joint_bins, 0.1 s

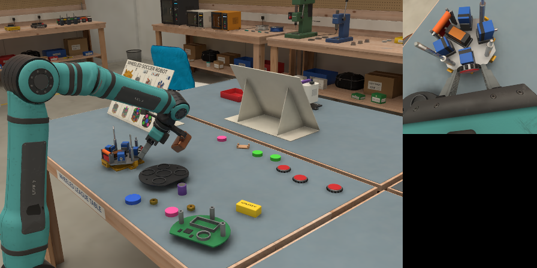R joints -12 6 110 28 88 46, 571 216 46, -44 39 -81, 66 75 0, 50. Base. Camera -99 -1189 670, 52 78 -34, 82 -56 -4

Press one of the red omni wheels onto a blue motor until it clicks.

129 129 127 128 128 127 93 128 128 128
